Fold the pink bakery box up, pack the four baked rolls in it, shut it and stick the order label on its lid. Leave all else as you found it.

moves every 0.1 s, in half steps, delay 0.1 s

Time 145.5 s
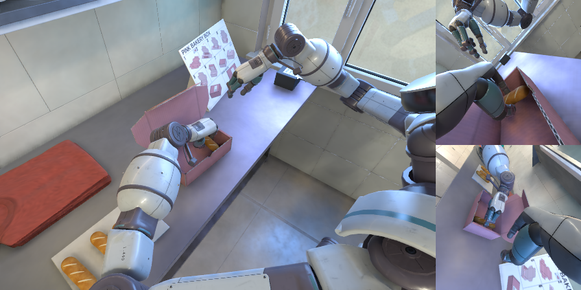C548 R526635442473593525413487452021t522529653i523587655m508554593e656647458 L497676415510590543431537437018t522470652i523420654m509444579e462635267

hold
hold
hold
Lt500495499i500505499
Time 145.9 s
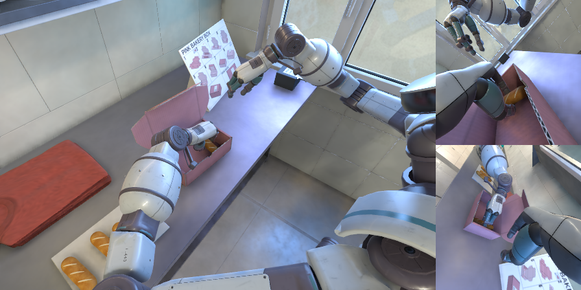C548 R526635442473593525413487452021t522529653i523587655m508554593e656647459 L497678415509590543431537437018t522470652i523420654m509444579e463637267

L500498500t500499500i500501500
L500496500t500501500i500499500
L500494500
L500490500t500501500i500499500
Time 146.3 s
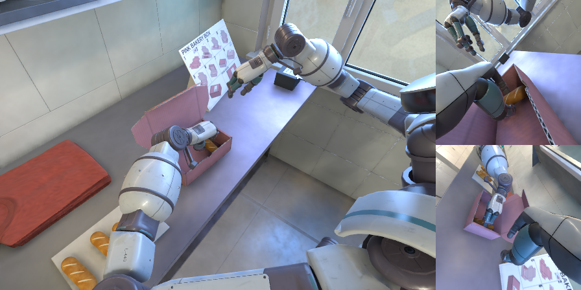C548 R526635442473593525413487452021t522529653i523587655m508554593e656647459 L497678415509590543431537437020t521471653i523418654m509444579e463637267

L498486500t500501500i500499500
L498472500t500504500i499496500
L500456498t500507500i499490500m500501505
L498434496t500509500i499488500m500502509e492468499
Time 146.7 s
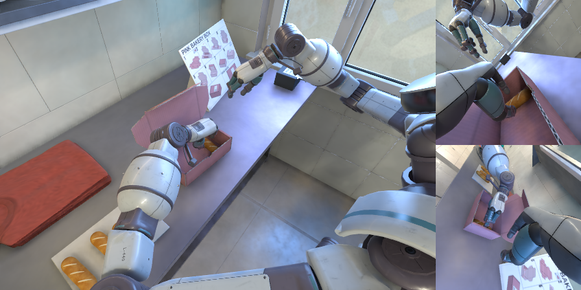C548 R526635442473593525413487452021t522529653i523587655m508554593e656647459 L497673415509590543431537437024t521474653i523415654m509444579e463636267

L494418494i499491500m500502509e490460497
L483410483t500503500i499495500m500500507e491458487
L472422468m500499505e494466472
L465452454496498500500i500499500e497472458
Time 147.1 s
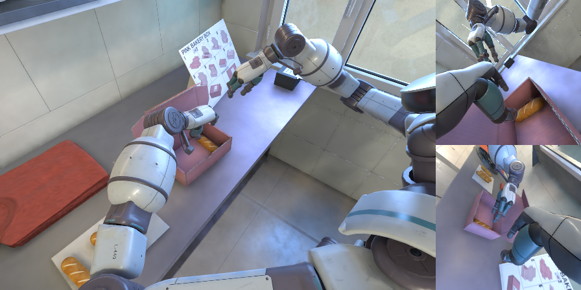C548 R526635442473593525413487452021t522529653i523587655m508554593e656647458 L495656413509590543431537437036t521481653i521404654m509446590e461628265

L464484442494498500500m500500502e503482448
L455498421490496501500e507478429
L441498400486494503500e512474411
L436498386484494505500e516468407
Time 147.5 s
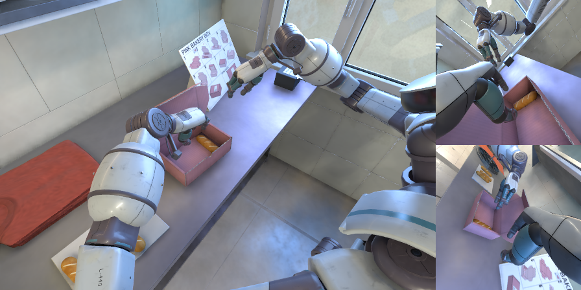C548 R526635442473593525413487452021t522529653i523587655m508554593e656647459 L485652398507592538433533433036t521481653i521404654m509446592e461623254

L436500384484496503500e520468408
L434500386484496503500e524470412
L434500388484494503500e527468418
L436498388484494503500e529468422
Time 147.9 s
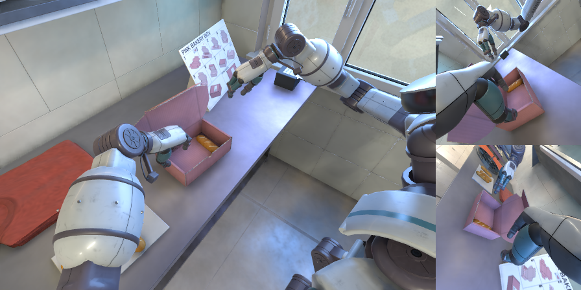C548 R526635442473593525413487452021t522529653i523587655m508554593e656647459 L471651373503596529435524428036t521481653i521404654m509446592e465616234

L434498386484494505500e531470426
L434500386482494505500e532470432
L434500386482496503500
L434498386482496503500
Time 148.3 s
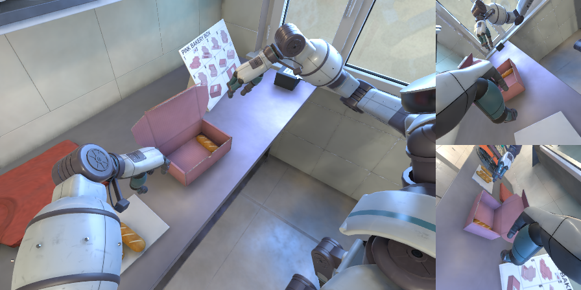C548 R526635442473593525413487452021t522529653i523587655m508554593e656647459 L458651348499598518438514423036t521481653i521404654m509446592e472610217

L435502390484494503500
L444522406486494505500
L457542425488496503500
L475558458
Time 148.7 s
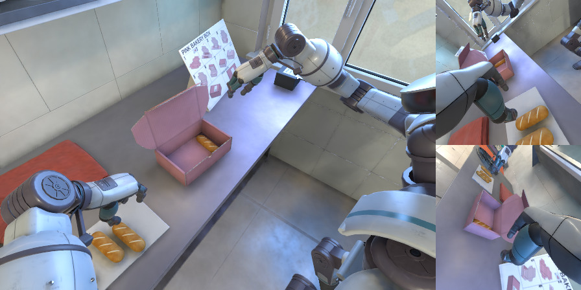C548 R526635442473593525413487452021t522529653i523587655m508554593e656647459 L445654326496599509440505420036t521481653i521404654m509446592e479605206

L491560487
L500540500
L502514502
hold
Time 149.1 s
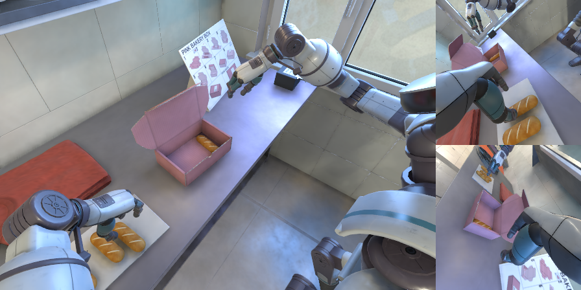C548 R526635442473593525413487452021t522529653i523587655m508554593e656647459 L443663323496600507441503420036t521481653i521404654m509446592e480606204

hold
L502528504
L505556508
L504560506
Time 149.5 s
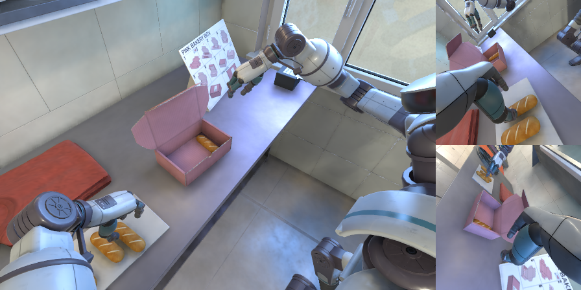C548 R526635442473593525413487452021t522529653i523587655m508554593e656647459 L444667323496600507441503420036t521481653i521404654m509446592e480606204

L500546502
L502528500
L504512502
L507504508
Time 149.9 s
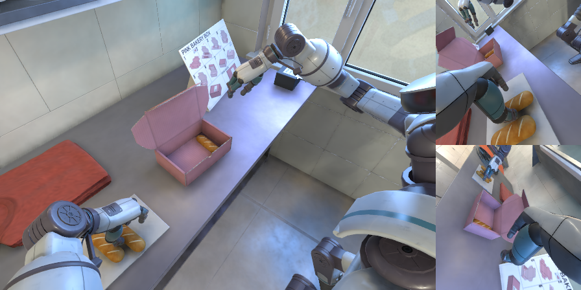C548 R526635442473593525413487452021t522529653i523587655m508554593e656647459 L444676324496600507441503420036t521481653i521404654m509446592e480608205

L509502513
L511500517
L511498515t500500501
hold
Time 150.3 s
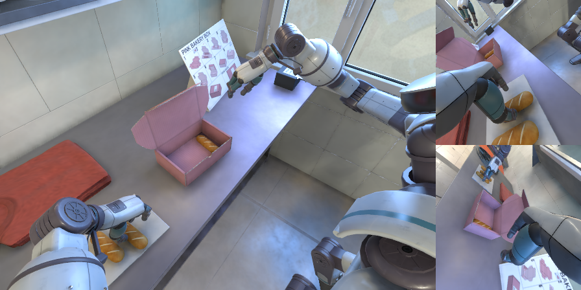C548 R526635442473593525413487452021t522529653i523587655m508554593e656647459 L446676327496600507441503420036t521481653i521404654m509446592e479609206

L500500500
L493504490
L489510485
L491516489
